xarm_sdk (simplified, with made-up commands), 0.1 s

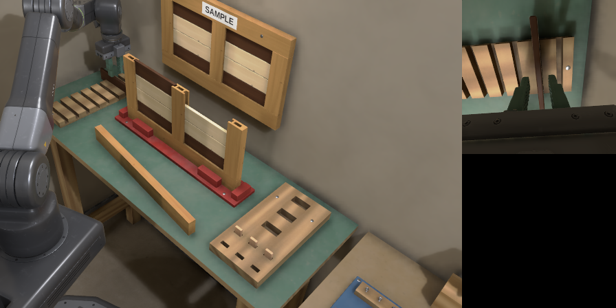R 737 224 81, 0 0 -100, 95 -33 0, 28. Base. Camera -413 -644 973, 70 25 -66, 40 -91 8
arm.set_servo_cartesian([737.5, 223.6, 80.7, -179.9, 0.1, 70.9])
arm.set_gripper_position(216)
base.move(0.0, 0.0, 0.0)

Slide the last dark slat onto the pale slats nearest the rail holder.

arm.set_servo_cartesian([737.4, 223.8, 71.8, -179.8, 0.1, 70.9])
base.move(-0.2, -0.1, 0.0)
